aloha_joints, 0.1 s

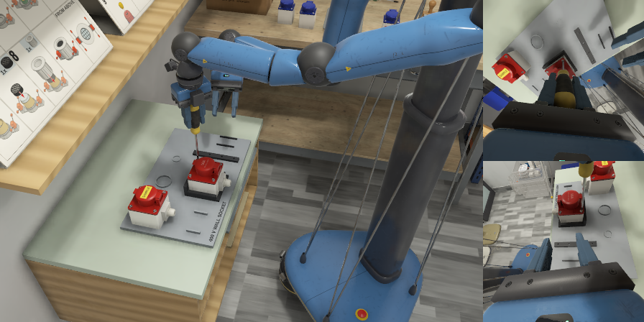R joints 46 -2 107 52 -108 93, 412 -315 163, 43 64 -64, 83 -55 0, 47. L joints -45 58 37 0 -94 138, 536 -243 231, 0 0 -100, -100 -5 0, 30. Torso joints 845. Base. Camera 868 694 1025, -33 -64 -69, -89 46 -1
[-0.788, 1.010, 0.639, 0.000, -1.648, 2.405, 0.32, 0.794, -0.043, 1.859, 0.911, -1.885, 1.632, 0.51, 0.845, 0.000, 0.000, 0.000]

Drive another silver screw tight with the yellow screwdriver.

[-0.788, 1.015, 0.613, 0.000, -1.629, 2.466, 0.00, 0.794, -0.042, 1.859, 0.911, -1.885, 1.631, 0.51, 0.845, 0.000, 0.000, 0.000]
